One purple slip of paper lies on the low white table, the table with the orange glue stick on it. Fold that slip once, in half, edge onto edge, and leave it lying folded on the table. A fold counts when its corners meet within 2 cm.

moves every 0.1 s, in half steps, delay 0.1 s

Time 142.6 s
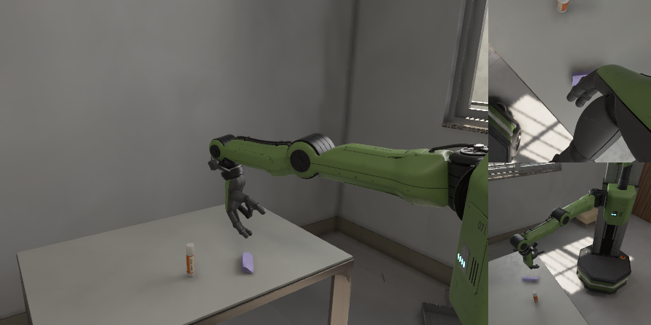C516 R510614496570553452460585535085t515497624i524597626m507597625r490540566e542558466

R500496497489466506500
R499496499490472507500
R499494499493478504500
R500496500496488502500
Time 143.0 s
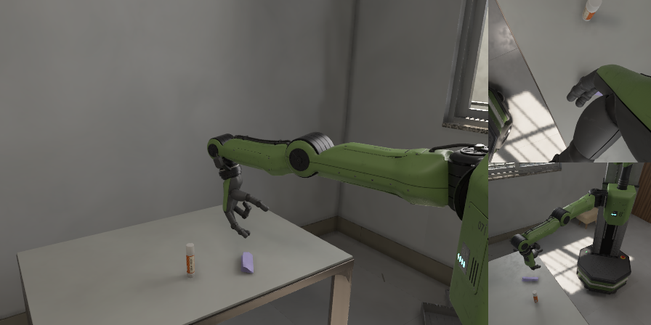C516 R511613497577554466448584516085t515497624i524597626m507597625r490540566e541557465

R500500500
R500500500500500500500
hold
hold
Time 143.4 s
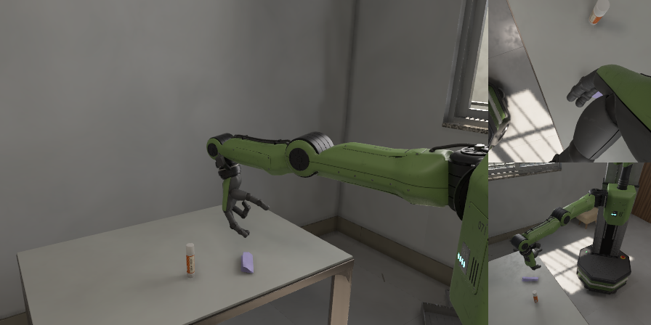C516 R511613497578554469447584513085t515497624i524597626m507597625r490540566e541558465

hold
hold
hold
hold
